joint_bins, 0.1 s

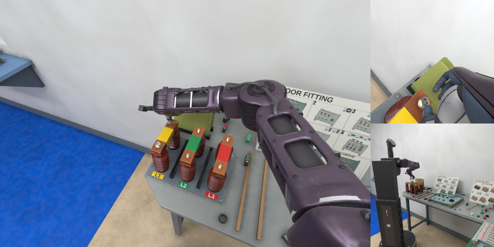R joints 83 14 -108 73 49 -68 96, 616 -33 189, 0 0 -100, 94 -34 0, 16, tips 14 19 90, 14 60 91, 5 36 62, -8 34 53, -18 33 49. Torso joints 816. Base. Head -9 49. Camera 129 -13 715, 65 -10 -75, -15 -99 0

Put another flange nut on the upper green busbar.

131 130 130 131 130 125 126 53 128 128 128 128 128 128 128 128 128 128 128 128 128 128 128 128 128 128 128 128 128
